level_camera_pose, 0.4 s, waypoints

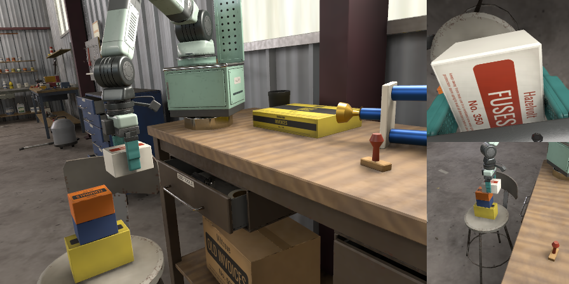R -236 225 779, 0 100 0, 56 0 -83, 82. Camera 1122, -2 24 97, 100 8 0
R441556445500600500556500417082

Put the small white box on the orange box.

R419563449500600500554500416080
